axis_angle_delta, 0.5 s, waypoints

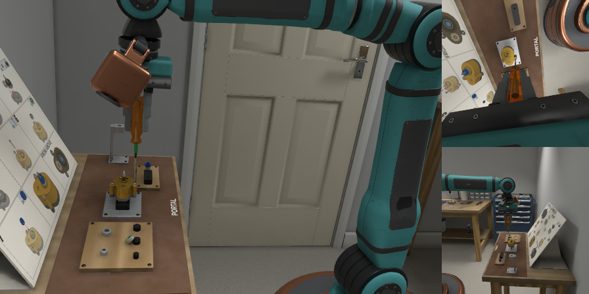R 649 17 174, 0 0 -100, -100 6 0, 19. Camera 691 760 433, -24 -90 -36, -97 22 11

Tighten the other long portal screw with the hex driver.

position: -0.1 0.1 -0.1; rotation: -0.01 0.00 -1.00 72.0; gripper: 0.0
